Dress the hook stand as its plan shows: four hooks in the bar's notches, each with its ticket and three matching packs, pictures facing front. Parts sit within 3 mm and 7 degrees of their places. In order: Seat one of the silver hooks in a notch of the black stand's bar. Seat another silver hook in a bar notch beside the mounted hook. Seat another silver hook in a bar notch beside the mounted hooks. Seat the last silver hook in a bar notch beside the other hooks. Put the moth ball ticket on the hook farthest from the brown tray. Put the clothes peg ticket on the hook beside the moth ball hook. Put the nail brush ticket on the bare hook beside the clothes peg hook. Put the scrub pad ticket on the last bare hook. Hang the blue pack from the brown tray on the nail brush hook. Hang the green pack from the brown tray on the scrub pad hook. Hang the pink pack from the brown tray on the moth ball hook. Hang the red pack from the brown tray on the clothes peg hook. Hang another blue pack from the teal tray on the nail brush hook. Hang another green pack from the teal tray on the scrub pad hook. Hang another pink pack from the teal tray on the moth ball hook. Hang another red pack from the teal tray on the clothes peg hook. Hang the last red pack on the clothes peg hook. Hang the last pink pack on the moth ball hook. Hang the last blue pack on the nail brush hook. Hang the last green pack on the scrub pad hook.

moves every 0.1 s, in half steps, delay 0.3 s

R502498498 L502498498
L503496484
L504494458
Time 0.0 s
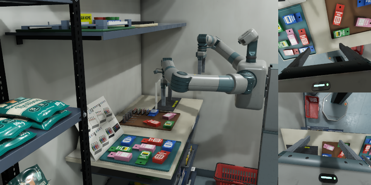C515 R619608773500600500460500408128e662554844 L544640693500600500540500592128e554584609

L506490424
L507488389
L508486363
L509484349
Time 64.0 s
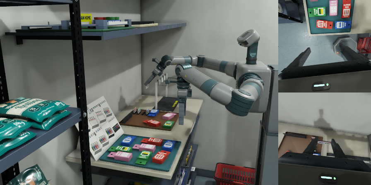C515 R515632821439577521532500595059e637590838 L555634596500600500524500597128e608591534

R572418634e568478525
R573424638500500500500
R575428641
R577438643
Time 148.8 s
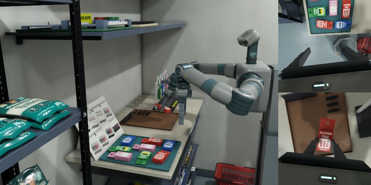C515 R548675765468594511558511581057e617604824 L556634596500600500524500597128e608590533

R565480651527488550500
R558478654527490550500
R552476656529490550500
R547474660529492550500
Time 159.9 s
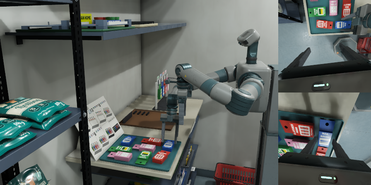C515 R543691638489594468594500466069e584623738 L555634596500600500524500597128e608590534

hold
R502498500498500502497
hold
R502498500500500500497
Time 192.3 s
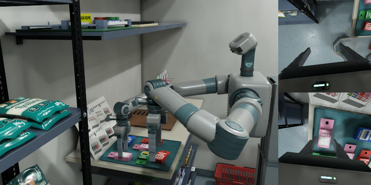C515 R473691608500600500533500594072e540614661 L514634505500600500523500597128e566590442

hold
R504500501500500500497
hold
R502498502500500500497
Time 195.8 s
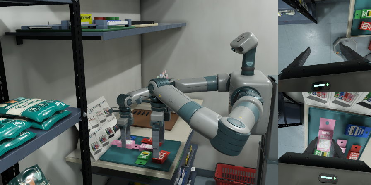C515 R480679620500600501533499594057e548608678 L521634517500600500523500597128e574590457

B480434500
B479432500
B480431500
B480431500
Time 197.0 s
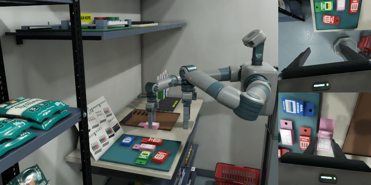C515 R519679686500600500533500594057e585608740 L560634583500600500523500597128e612590520

B498494500
hold
hold
hold
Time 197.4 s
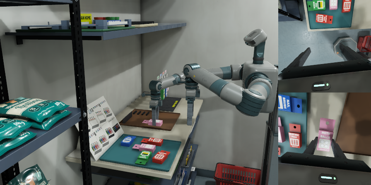C515 R525679697500600500533500594057e591608751 L566634594500600500523500597128e618590531

hold
hold
hold
hold
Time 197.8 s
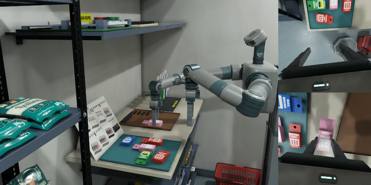C515 R525679696500600501533499594057e591608751 L565634593500600500523500597128e618590531

R503498505
R513496529
R523494559
R535492594
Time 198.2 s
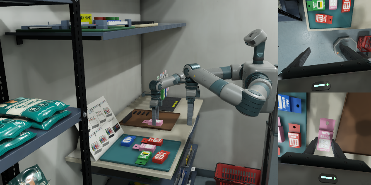C515 R525679697500600500533500594057e591608751 L566634593500600500523500597128e618590531

R544492622
R548492642501500506500e539494648
R550490652505500515500e555494661
R547488658512500533500e571490670
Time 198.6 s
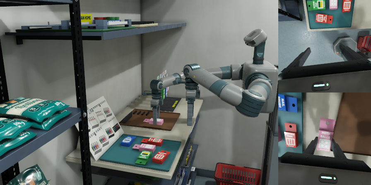C515 R528678706500600501533500594057e593608766 L566634593500600500523500597128e618590531

R545488661517500548500e585488671
R542488663521500561500e600490668
R540484662522500567500e612500658
R540482662523500570500
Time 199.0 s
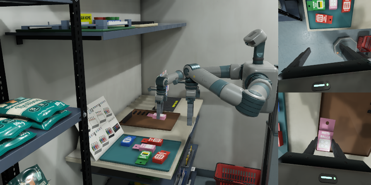C515 R535677730488599505533500594057e604607793 L566634593500600500523500597128e618590531

R541480660523500572500
R541478659523500572500
R541474659525498572500
R543472659525498572500
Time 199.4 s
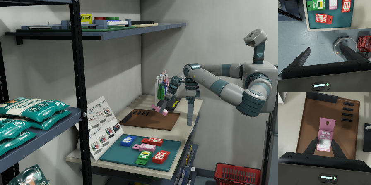C515 R541675757453587517533500594057e623607818 L566634593500600500523500597128e618590531

R545472659525500572500
R547470660525500574500
R551468658527500574500
R553468659527500572500e649530543
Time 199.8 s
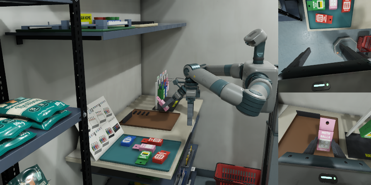C515 R547672779426563525533501595057e642612832 L566634593500600500523500597128e618590531

R555470657524500566500
R556478655519498550500 L502498500
R556482655514498533500
R558486656
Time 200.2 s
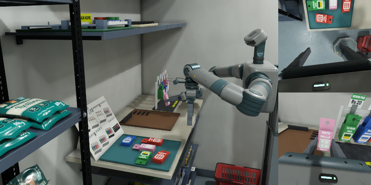C515 R554667805408525531533502594057e669620842 L566634594500600500523500597128e618590531

R557488658
R557490658
R558490656
R558490656
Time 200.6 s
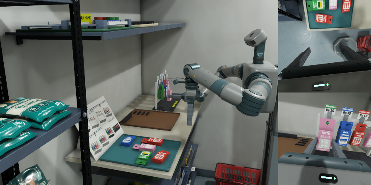C515 R564664833405500531531501595057e692616847 L566634594500600500523500597128e618590531

R558490656
R555490657
R556490655
R555492649
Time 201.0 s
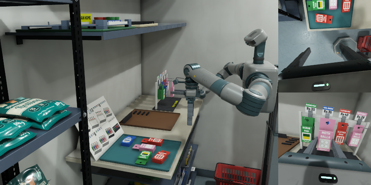C515 R572663855405500531531501595057e702611848 L566634594500600500523500597128e618590531

R553492638
R543492614
R534494588
R522494553
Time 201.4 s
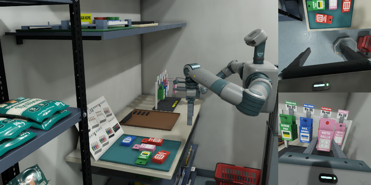C515 R580662880405500531531500595057e709607848 L566634594500600500523500597128e618590531

hold
hold
hold
hold
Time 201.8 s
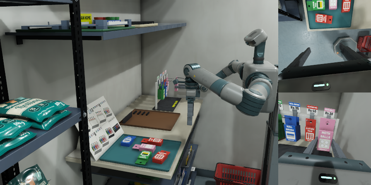C515 R586661897405500531531500595057e710607848 L566634594500600500523500597128e618590531

hold
hold
hold
R501496496
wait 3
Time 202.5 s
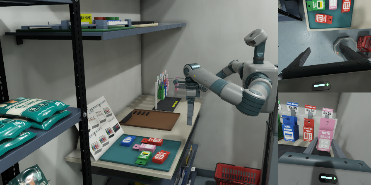C515 R587661897405500532532500595057e710607848 L566634594500600500523500597128e618590531

R485500503502500500500
R468502508502500502500
R455502512
R453502513
R455502514
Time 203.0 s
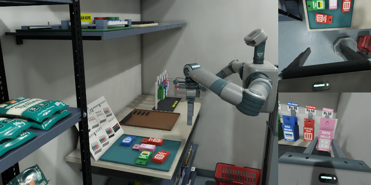C515 R586661897405500532532500595057e708608848 L566634594500600500523500597128e618590531

R455504514
R452504515
R453504513
R465502512
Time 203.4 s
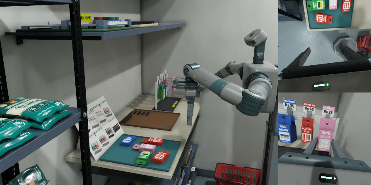C515 R578662900405499532532500595057e702612848 L566634594500600500523500597128e618590531

R481502504
hold
hold
hold
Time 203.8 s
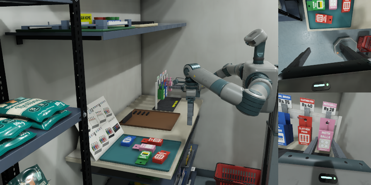C515 R571663902405499531531500595057e697615847 L566634594500600500523500597128e618590531

hold
hold
R502498500502500500515
hold
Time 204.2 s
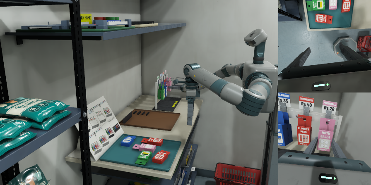C515 R570664902405499532532500595057e696615847 L566634594500600500523500597128e618590531

R502498498
hold
hold
hold
R526496491
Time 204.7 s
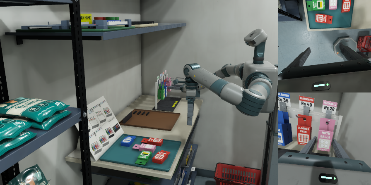C515 R570664902405499532532499595072e695615847 L566634594500600500523500597128e618590531

R550496483
R574496473
R580498462
R564498433
R537500401
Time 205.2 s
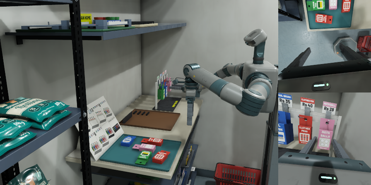C515 R574664901405499532532499595072e698614847 L566634594500600500523500597128e618590531

R509500367
R490502349
R478502337
R472502336498498500500
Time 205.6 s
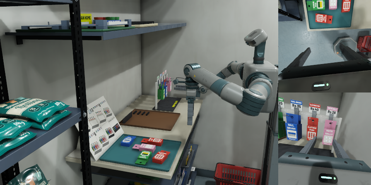C515 R584664887405499532532499595072e709608848 L566634594500600500523500597128e618590531

R468504335495498493500e473514501
R466506339492498486500e467512502
R466510347487500473500
R468514357481500460500
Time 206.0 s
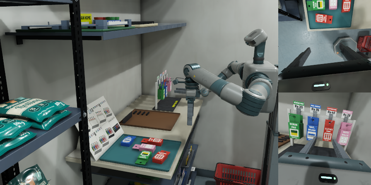C515 R580665861405500532532500595072e708610848 L566634594500600500523500597128e618590531

R473516366477500451500
R475518373476498446500
R479518376474498446500
R478520372474500442500
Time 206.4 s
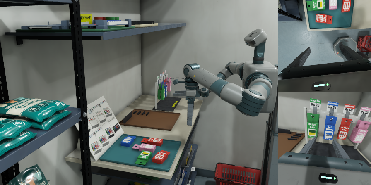C515 R574667838408520533534503594072e703610848 L566634594500600500523500597128e618590531

R478522368473502440500
R478522357472502436500e350490484
R480522350468504431500e326480471
R479520341469504427500
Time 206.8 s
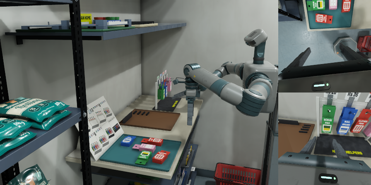C515 R570669821416547529535505594072e695610848 L566634594500600500523500597128e618590531

R482518338470506425500
R483514336470508423500
R483510336472508423500
R483506334473508426500
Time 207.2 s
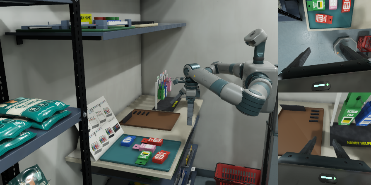C515 R566674794445581518540507591072e662608842 L566634594500600500523500597128e618590531

R481504331474508432500
R477502331480506445500e347498371
R471502334485504462500e369500373
R464502336
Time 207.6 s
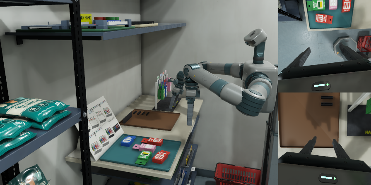C515 R562675771478597508546503589072e638605831 L566634594500600500523500597128e618590531

R461502340
R461502344
R461502350
R466502369
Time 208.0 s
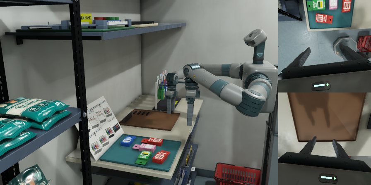C515 R557676744500600501548500588072e616605810 L566634593500600500523500597128e618590531

R472502393
R481500427
R491500460
hold
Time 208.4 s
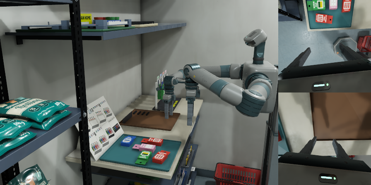C515 R550677720500600501548500588072e603607791 L566634593500600500523500597128e618590531

hold
R502498502
hold
hold
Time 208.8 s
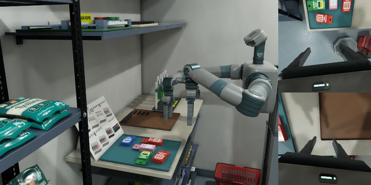C515 R549677713500600500548500588072e599607782 L566634593500600500523500597128e618590531

hold
R503498505
hold
hold
hold
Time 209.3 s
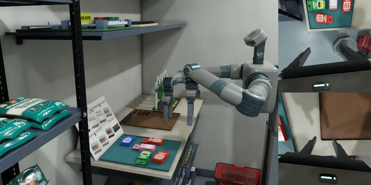C515 R548677713499600500548500588072e599607783 L566634593500600500523500597128e618590531

R502498502
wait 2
B502503502
B506514509
B512528519
B518541528
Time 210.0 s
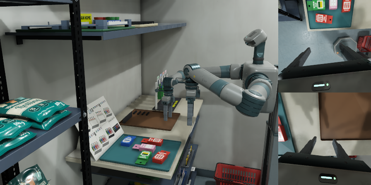C515 R548677714499600500548500588072e598607783 L566634593500600500523500597128e618590530

B522550535
B524555537
B523553536
B520545531
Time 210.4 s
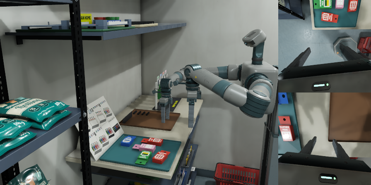C515 R539677694499600499543501590072e581608761 L563634575500600499517500598128e619590512

B514533524
B508518513
hold
R504498509
